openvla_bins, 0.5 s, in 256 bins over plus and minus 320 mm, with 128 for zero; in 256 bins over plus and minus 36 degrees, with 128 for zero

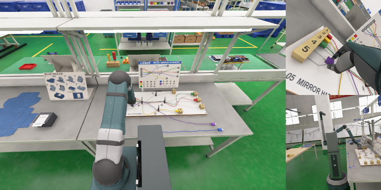R -98 97 1057, 4 69 72, 2 -73 69, 6, tips 15 33 124, 16 63 125, 7 45 63. Base. Head -92 46. Camera 1709, 0 -70 -72

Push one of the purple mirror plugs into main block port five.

116 136 129 128 121 120 0 128 128 128 128 128 128 128 128 128 128 128 128 128 128
